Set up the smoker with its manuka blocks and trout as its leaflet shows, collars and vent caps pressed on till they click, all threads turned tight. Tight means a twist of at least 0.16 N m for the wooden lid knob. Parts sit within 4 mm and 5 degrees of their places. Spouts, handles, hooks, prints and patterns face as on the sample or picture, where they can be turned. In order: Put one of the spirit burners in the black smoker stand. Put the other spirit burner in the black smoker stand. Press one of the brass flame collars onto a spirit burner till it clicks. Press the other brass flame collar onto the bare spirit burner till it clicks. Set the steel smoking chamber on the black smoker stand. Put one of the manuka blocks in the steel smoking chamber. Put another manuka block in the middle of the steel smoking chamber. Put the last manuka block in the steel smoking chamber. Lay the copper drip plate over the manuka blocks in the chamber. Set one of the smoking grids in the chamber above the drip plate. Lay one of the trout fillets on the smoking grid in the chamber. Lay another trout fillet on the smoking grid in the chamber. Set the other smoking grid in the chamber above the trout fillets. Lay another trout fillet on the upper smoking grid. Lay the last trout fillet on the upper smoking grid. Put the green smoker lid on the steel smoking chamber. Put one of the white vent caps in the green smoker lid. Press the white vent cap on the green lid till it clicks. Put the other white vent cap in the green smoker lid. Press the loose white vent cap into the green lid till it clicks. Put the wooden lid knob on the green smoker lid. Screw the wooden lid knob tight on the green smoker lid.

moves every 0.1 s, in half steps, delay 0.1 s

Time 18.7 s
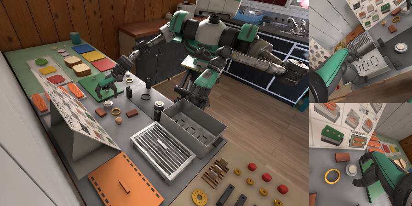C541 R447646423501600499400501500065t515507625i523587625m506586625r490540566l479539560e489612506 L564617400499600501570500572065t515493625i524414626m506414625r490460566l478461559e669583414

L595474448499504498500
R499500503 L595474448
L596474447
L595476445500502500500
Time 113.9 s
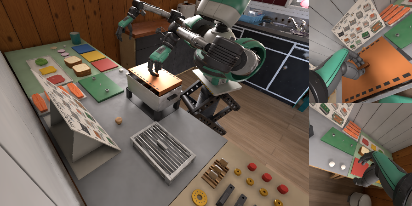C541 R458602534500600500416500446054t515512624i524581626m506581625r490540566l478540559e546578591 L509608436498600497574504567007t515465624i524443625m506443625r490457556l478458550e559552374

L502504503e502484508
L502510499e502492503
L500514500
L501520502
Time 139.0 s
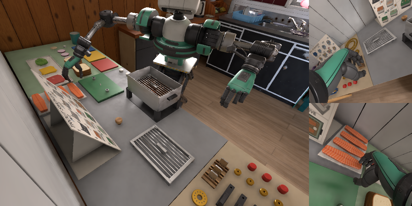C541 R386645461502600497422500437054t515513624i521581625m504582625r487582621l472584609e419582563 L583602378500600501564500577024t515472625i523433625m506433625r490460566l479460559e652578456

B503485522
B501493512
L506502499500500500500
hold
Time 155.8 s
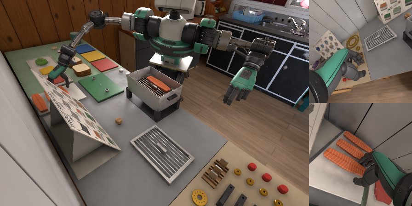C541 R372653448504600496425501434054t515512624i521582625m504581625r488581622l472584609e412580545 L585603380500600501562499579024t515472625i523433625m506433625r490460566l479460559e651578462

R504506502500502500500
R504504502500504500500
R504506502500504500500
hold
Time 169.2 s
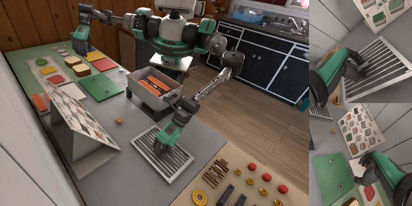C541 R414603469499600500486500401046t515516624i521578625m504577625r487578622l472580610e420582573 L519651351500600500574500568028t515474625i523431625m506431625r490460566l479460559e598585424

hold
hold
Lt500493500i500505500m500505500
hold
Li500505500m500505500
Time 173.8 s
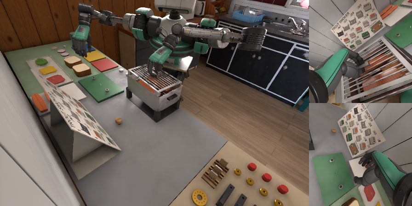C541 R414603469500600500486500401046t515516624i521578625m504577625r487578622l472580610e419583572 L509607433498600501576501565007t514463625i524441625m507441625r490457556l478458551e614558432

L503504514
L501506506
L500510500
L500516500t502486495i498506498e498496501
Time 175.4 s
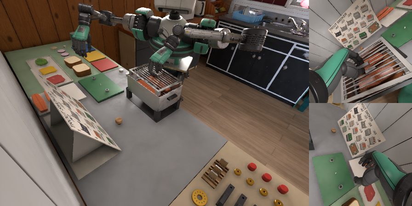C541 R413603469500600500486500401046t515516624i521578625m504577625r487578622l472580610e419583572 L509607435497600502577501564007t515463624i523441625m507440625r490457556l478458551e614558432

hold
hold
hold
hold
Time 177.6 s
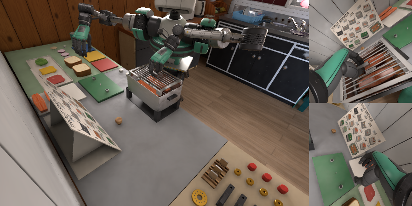C541 R414603469500600500486500401046t515516624i521578625m504577625r487578622l472580610e419583572 L510608435496600501574502567007t515463624i523440625m507440625r490457556l478458551e614558432

L500490500
hold
hold
hold
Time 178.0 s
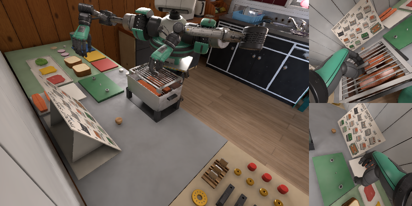C541 R414603469500600500486500401046t515516624i521578625m504577625r487578622l472580610e419583572 L510607435496600501574502567007t514462624i523440625m507440625r490457556l478458551e614557432

hold
hold
L501504502501498506500
L501508502502498511500
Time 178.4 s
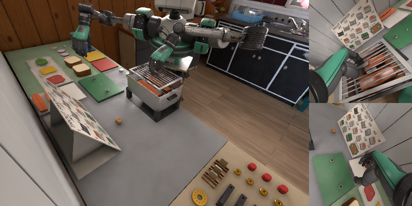C541 R414603469500600500486500401046t515516624i521578625m504577625r487578622l472580610e419583572 L509607435495600502574503567007t514462624i523440625m507440625r490457556l478458551e615558432

L503510501502498508500
L501510502
L501516502
L500520500
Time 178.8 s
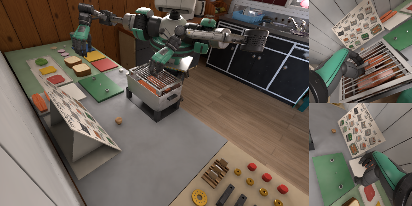C541 R414603469500600500486500401046t515516624i521578625m504577625r487578622l472580610e419583572 L510610436491600503573505568007t514462624i523440625m507440625r490457556l478458551e617560432

L500522500
L501520502
L501514502
hold
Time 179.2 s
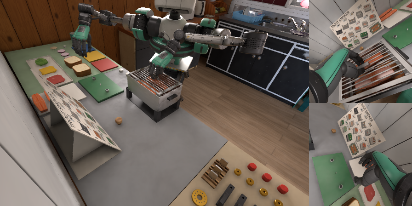C541 R414603469500600500486500401046t515516624i521578625m504577625r487578622l472580610e419583572 L510614436491600503573505568007t514462624i523440625m507440626r490457556l478458551e616562432

hold
hold
hold
L498502501
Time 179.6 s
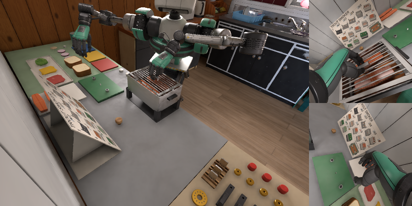C541 R414603469500600500486500401046t515516624i521578625m504577625r487578622l472580610e419583572 L510614436491600503573505568007t514462624i523440625m507440626r490457556l478458551e616562432

L497508502
L498520501
L501532502
L501538502e494510494
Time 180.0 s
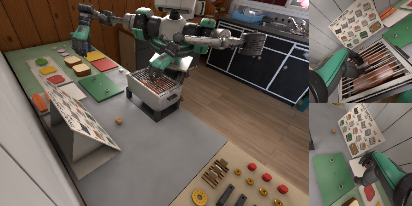C541 R414603469500600500486500401046t515516624i521578625m504577625r487578622l472580610e419583572 L509619436491600503573505568007t514462624i523440625m507440626r490457556l478458551e615564431

L500534500498498501500
L500520500
hold
hold
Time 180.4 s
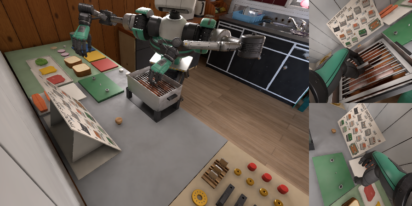C541 R414603469500600500486500401046t515516624i521578625m504577625r487578622l472580610e419583572 L509623436491600502573506568007t514462624i523440625m507440626r490457556l478458551e615565430

L500500500
hold
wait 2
R499500498
R488502491499504498500
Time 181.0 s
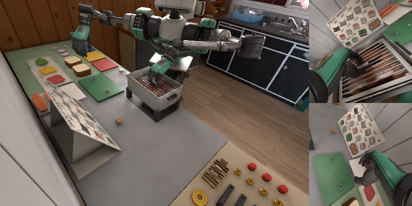C541 R413603469500600500486500401046t515516624i521578625m504577625r487578622l472580610e419583572 L509623436491600502573505568007t514462624i523440625m507440626r490457556l478458551e615565430

R471508477500512496500
R451518463499520491500
R433528448501526490500
R417538439501532490500
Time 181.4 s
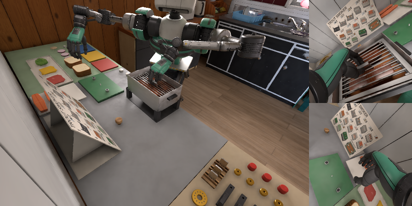C541 R404606462505600500473501404046t515516624i521578625m504577625r487578622l472580610e417580567 L509623436491600502573506568007t514462624i523440625m507440626r490457556l478458551e615565430

R405548435500538493500
R395558433500542496500
R392566437501542497500
R395566445501540502500
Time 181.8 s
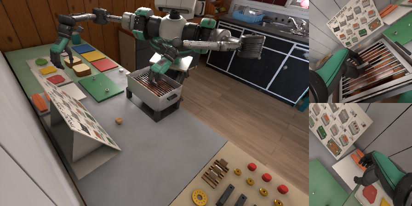C541 R384618448510599499448504415046t515516624i521578625m504577625r487578622l472580610e413576552 L509623436491600502573506568007t514462624i523440625m507440626r490457556l478458551e615565430

R401564453500538507500
R412556463499534510500
R429546472499526510500e499498445
R445534481501520509500e501496453
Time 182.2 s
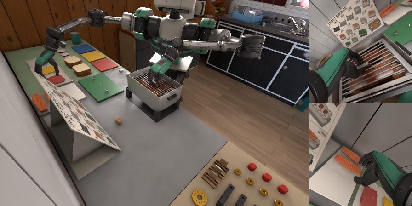C541 R364631440505600497428502430046t515516624i521578625m504577625r487578622l472580610e412576538 L509623436491600502573505568007t514462624i523440625m507440626r490457556l478458551e615565430

R464520486500514507500
R483508494
hold
hold
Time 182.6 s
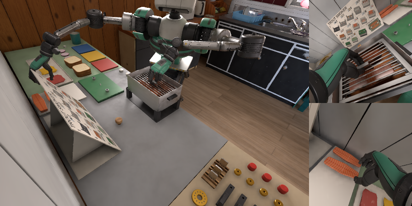C541 R360633439503600497425500434046t515516624i521578625m504577625r487578622l472580610e412576534 L509623436491600502573505568007t514462624i523440625m507440626r490457556l478458551e615565430

hold
R500500500t500497500i500503500m500503500r500503500l500503500 L501498502t501489497i500504499m499506498
Rt500496500i500504500m500504500r500504500l500504500 L501494502t500496499i500501499m500502499
L500492500t500501500i500499500m500499500
R500502500 L502490499i500499500m500499500
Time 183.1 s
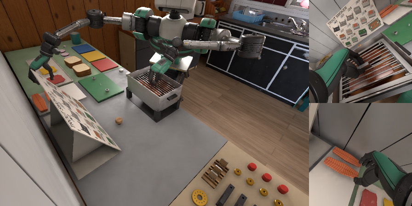C541 R360633438503600497425500434053t515513624i521581625m504581625r487581622l472583610e412576534 L509622436491600502573505568010t514464624i523439625m506439626r490457556l478458551e615565430

R500514500 L503474498t500501499i500498500m500498499
R500532500 L509456492t500502500i500497500m500498500
R500550500 L535456473501498497500t500507500i500494500m500495500r500501501l500501501
R501562502498500501500 L564466452t501507500i500496500r500502504l501503503
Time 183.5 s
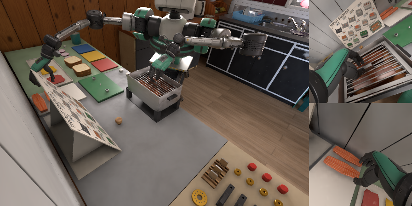C541 R360639438503600497425500434054t515513624i521581625m504581625r487581622l472584610e412577533 L512615433491600502573505569016t514467624i523436625m506436626r490457556l478458551e619563433

R503554501 L581478440501496497500t501506500l500501504
R502536499 L586482437500496496500r500501507l501502504
R500518500 L584484438500494496500l501501505
L584486438498494497500r500500504
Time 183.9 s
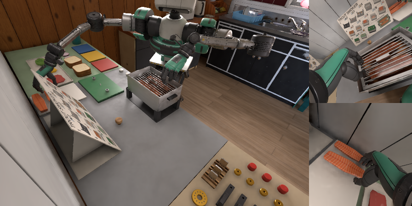C541 R360647438502600496425499433054t515513624i521581625m504581625r487581622l472584610e412580532 L530611420494600502570503571024t515472624i523434625m506433626r490460563l478461556e636569443

L584488438500496496500r500500502l500499503
L586488437500496496500r500500502l500500502
L586488437500496496500
L584488438500494496500
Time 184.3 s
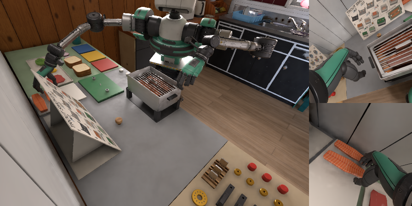C541 R360648438502600496425499434054t515513624i521581625m504581625r487581622l472584610e412580532 L547608407496600501568502573024t515472624i523434625m506433626r490460566l478461560e646574453

L583486436
L583486436498496497500
L584486438498494497500
L584486438500494496500
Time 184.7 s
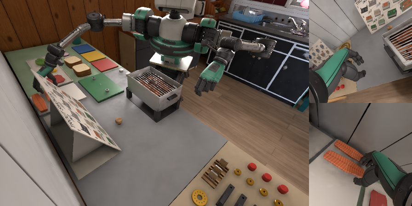C541 R360648438502600496425499434054t515513624i521581625m504581625r487581622l472584610e412580532 L567605392498600501565501576024t515472624i523434625m506433626r490460566l478461560e650577460

L584486438500496496500
L579488441500496496500
L564490452
L545492465499496498500
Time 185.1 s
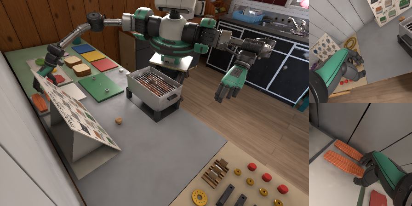C541 R360648438502600496425499434054t515513624i521581625m504581625r487581622l472584610e412580532 L582603381500600501563499577024t515472624i523434625m506433626r490460566l478461560e651577461

L524496482
hold
hold
hold
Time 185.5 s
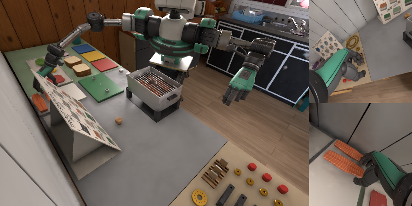C541 R360648438502600496425499434054t515513624i521581625m504581625r487581622l472584610e412580532 L584603379501600500562499578024t515472624i523434625m506433626r490460566l478461560e651577461

hold
R501500502502500499500
hold
R500498500
hold
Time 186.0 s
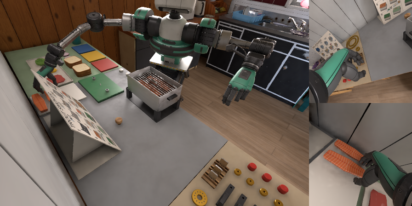C541 R360648439503600497425500434054t515513624i521581625m504581625r487581622l472584610e412580532 L584603379501600500562499578024t515472624i523434625m506433626r490460566l478461560e651577461

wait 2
R499510498
R497520499497500499500
R497526499
R498524501
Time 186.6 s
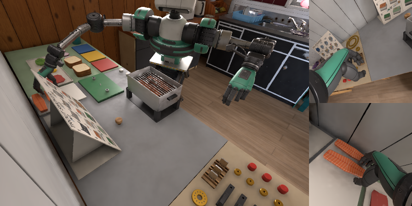C541 R360650438503600496425500434054t515513624i521581625m504581625r487581622l472584610e412581531 L584603379501600500562499578024t515472624i523434625m506433626r490460566l478461560e651577461

R501516502
R502508503
R504504502
R503504501500502500500
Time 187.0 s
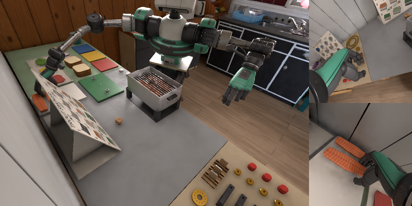C541 R360653439503600496425499434054t515513624i521582625m504581625r487581622l472584610e412582531 L584603379501600500562499578024t515472624i523434625m506433626r490460566l478461560e651577461

hold
hold
hold
Rt500506500i500495500m500495500r500495500l500496500
hold
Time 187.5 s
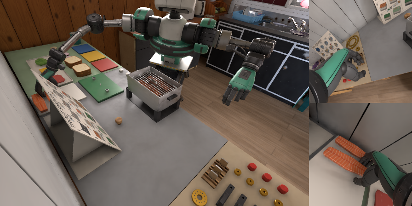C541 R360654439503600496425499434054t515513624i521582625m504581625r487581622l472584610e412582531 L584603379501600500562499578024t515472624i523434625m506433626r490460566l478461560e651577461

Ri500495500m500495500r500495500l500496500
Rt500504500i500495500m500495500r500495500l500496500
Rt500504500i500495500m500495500r500495500
Rt500504500i500495500m500495500r500495500l500496500
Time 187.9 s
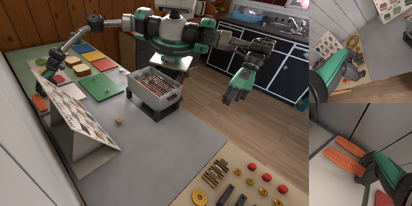C541 R360654439503600496425499434041t515519624i521575625m504574625r487574622l472578610e412582531 L584603379501600500562499578024t515472624i523434625m506433626r490460566l478461560e651577461

Rt500499500i500501500m500495500r500495500l501496500
Rt501504499i500498500m500499500l501494500
Rt501512498i500495499m500499499
Rt501519496i500491498m501498498
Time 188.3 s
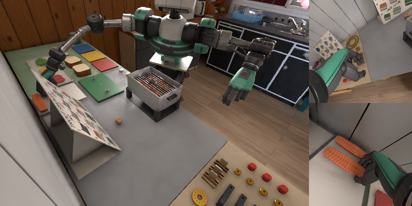C541 R360654438503600496425499434038t515519624i521574625m504572626r487569622l473572610e412582531 L584603379501600500562499578024t515472624i523434625m506433626r490460566l478461560e651577461

Rr500497499
Rt501517496i500490498m500495499l500498500
hold
Rm500495499
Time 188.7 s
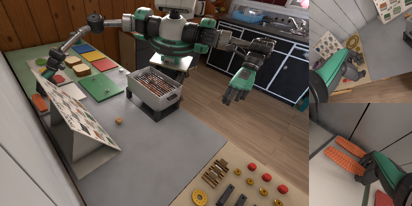C541 R360654438503600496425499434034t515523624i521573625m504571625r487569621l473569610e412582531 L584603379501600500562499578024t515472624i523434625m506433626r490460566l478461560e651577461

Rt500515497
R501486502
R501460502
R507430508 L501498502
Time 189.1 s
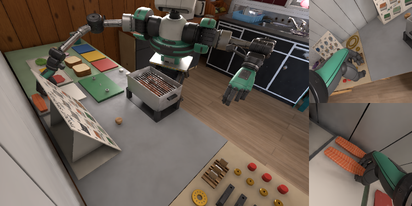C541 R360651439503600496425500434034t515523624i521573625m504571625r487568621l473569610e412581532 L584603379501600500562499578024t515472624i523434625m506433626r490460566l478461560e651577461

R518408515
R536408535
R558422552
R572442565499498498500
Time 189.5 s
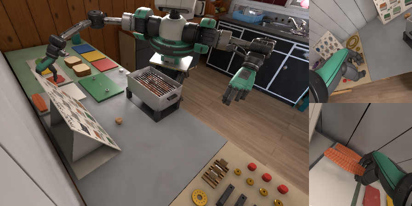C541 R367633445502600496425499434034t515523624i521573625m504571625r487568621l473569610e412578544 L584603379501600500562499578024t515472624i523434625m506433626r490460566l478461560e651577461

R579456570
R585464569
R594464559500498496500
R599462545
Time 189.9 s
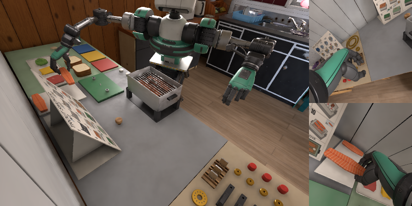C541 R385625459503600494425498434034t515523624i521572625m504571625r487568621l473569610e415579562 L584603379501600500562499578024t515472624i523434625m506433626r490460566l478461560e651577461

R604462533500498496500
R607462517
R609462505499498498500
R612464494
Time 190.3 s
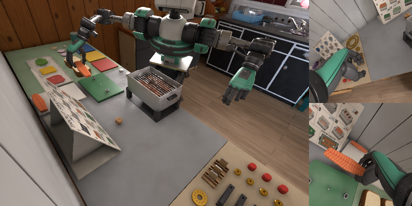C541 R406617463504600493426498433034t515523624i521572625m504571625r487568621l473569610e417580568 L584603379501600500562499578024t515472624i523434625m506433626r490460566l478461560e651577461

R610466487501498497500
R610466483500498496500
R610464483
R610464483499498498500e484470436 Le502500499
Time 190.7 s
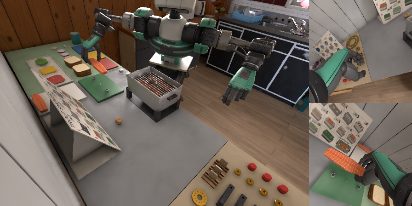C541 R429609460505600493426499432034t515523624i521572625m504571625r487568621l473569610e414577559 L584603379501600500562499578024t515472624i523434625m506433626r490460566l478461560e651577461

R608464484499498498500
R607464485
R608466484t499515496
R608464484499498498500
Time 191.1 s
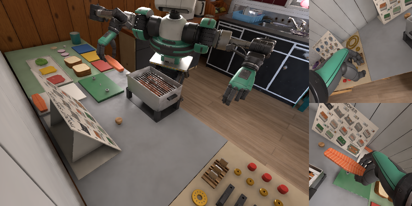C541 R452602457505600492427499432034t515523624i521572625m504571625r487568621l473569610e412568542 L584603379501600500562499578024t515472624i523434625m506433626r490460566l478461560e651577461

R607464482e517442401
R607464485499498498500e528438401
R607464485499498498500e538440402
R608464484e547442404
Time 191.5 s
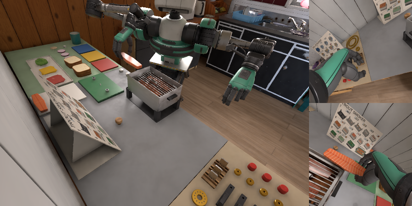C541 R475595453506599491428498431034t515522624i521572625m504571625r487568621l473569610e418556521 L584602379501600500562499578024t515472624i523434625m506433626r490460566l478461560e651577461

R608466484499498498500e559446406
R607468482e570436421
R608480484498498497500e580434434
R594512487e572458440
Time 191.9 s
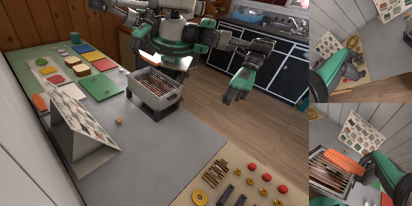C541 R498589450507599491428499430034t514522624i521572625m504571625r487569621l473569610e433542503 L584603379501600500562499578024t515472624i523434625m506433626r490460566l478461560e651577461

R567558492e551496443
R537592493e529520451
R512608498e515532462
R501598502e508534470
